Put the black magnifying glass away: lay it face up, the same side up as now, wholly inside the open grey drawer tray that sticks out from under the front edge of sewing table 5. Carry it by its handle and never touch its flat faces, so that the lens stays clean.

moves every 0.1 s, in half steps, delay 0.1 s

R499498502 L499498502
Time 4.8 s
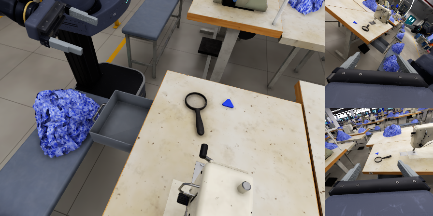C552 R455575369594530488484510402110e407491417 L504591496494532406410458491110e496498574

R504502501
R514506497 L499500502
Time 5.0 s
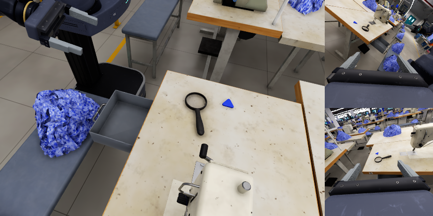C552 R455575369594531488484510402110e407491417 L504591496494532406410458491110e496498574

R534516489503506502500
R554526482505512506500
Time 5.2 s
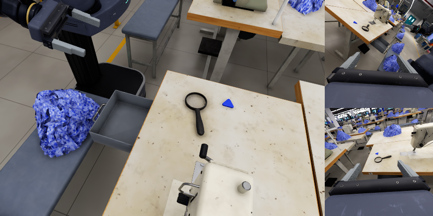C552 R458576368594531487483510402110e407491416 L504591496494532406410458491110e496498574

R571534474509522511500
R580542468515534517497
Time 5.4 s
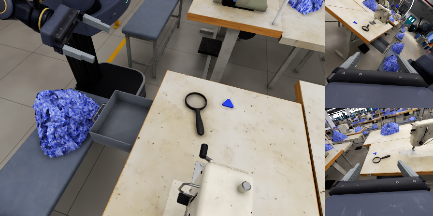C552 R465579365592534483477512403110e408492415 L504591496494532406410458491110e496498574

R586546467520542521500
R587548465522546525487
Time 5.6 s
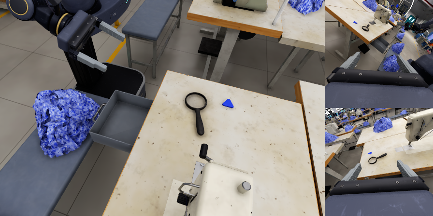C552 R474585361587542472463516409107e410492414 L504591496494532406410458491110e496498574

R578546469520544524500
R571542474520542521500
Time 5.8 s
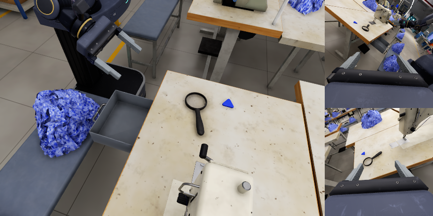C552 R484590357577551463447519418094e413493413 L504591496494532406410458491110e496498574

R568540476518538520486e579512491
R561540479516536519500
